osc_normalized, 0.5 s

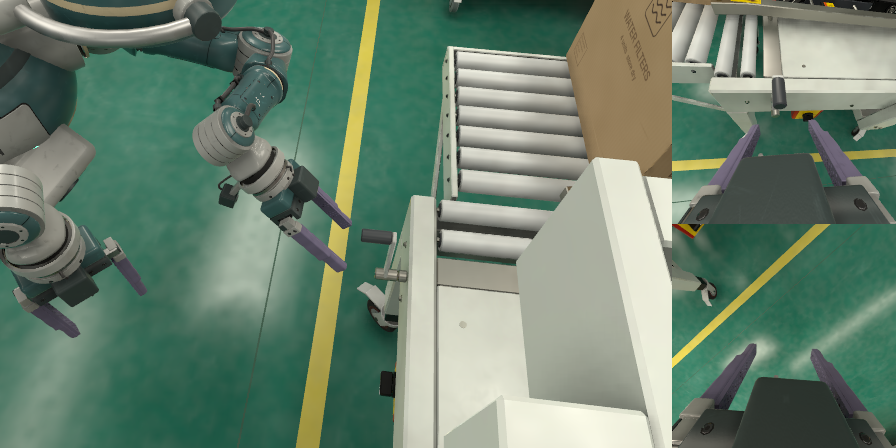R 349 4 705, 0 0 -100, 0 -100 0, 80. L 446 311 674, 56 37 -74, 69 -70 18, 71. Camera 703 76 1286, -40 35 -85, 63 78 3

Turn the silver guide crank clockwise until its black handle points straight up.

[0.000, 0.000, 0.000, 0.000, 0.000, 0.000, -1.00, -0.181, -0.193, -0.072, -0.065, 0.071, -0.019, -1.00]
